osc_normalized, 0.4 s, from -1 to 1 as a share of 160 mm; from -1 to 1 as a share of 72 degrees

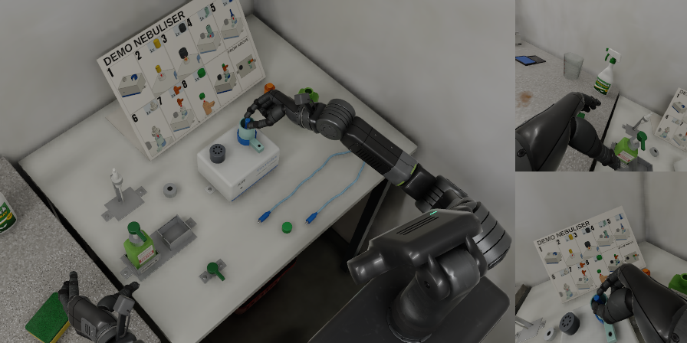R 571 -247 160, 43 69 -58, 85 -53 0, 7, tips 15 31 124, 16 60 125, 7 45 63, -10 43 56, -22 42 51. L 439 261 232, 53 -63 -57, -77 -64 0, 96, tips 15 12 123, 21 -106 124, 4 -106 125, -13 -107 122, -28 -104 102. Base. Camera -25 366 1322, 35 -39 -85, -69 -73 5

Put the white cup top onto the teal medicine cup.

[-0.091, -0.145, 0.211, 0.000, 0.000, 0.000, 0.74, 0.000, -0.007, 0.000, 0.000, 0.014, 0.000, 0.000, -0.003, 0.045, 0.001, -0.007, 0.034, 0.000, -0.006, 0.028, 0.000, 0.000, 0.000, 0.000, 0.000, 0.000, -1.00, 0.000, 0.000, 0.000, 0.000, 0.000, 0.000, 0.000, 0.000, 0.000, 0.000, 0.000, 0.000, 0.000, 0.000, 0.000, 0.000, 0.000, 0.000]
